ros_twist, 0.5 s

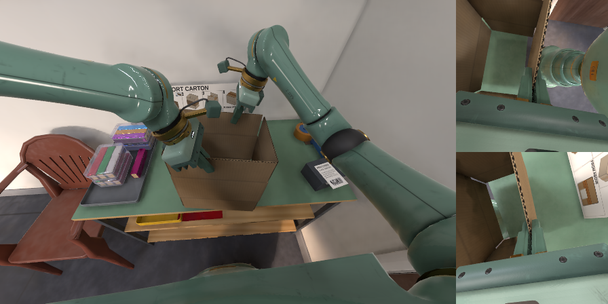R 526 -79 319, 5 33 -94, 99 -16 0, 3. L 348 11 318, -6 -41 -91, -99 16 0, 3. Base. Head -7 50. Camera 129 -10 631, 64 -8 -77, -12 -99 0

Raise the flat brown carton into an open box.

right_twist: {linear: {x: 0.000, y: 0.000, z: 0.000}, angular: {x: 0.00, y: 0.00, z: 0.00}}
right_gripper: {position: 0.000}
left_twist: {linear: {x: 0.001, y: 0.000, z: 0.001}, angular: {x: -0.01, y: -0.01, z: 0.00}}
left_gripper: {position: 0.000}
cmd_vel: {linear: {x: 0.085, y: -0.010}, angular: {z: 0.029}}
head: {pan: 0.00, tilt: 0.00}
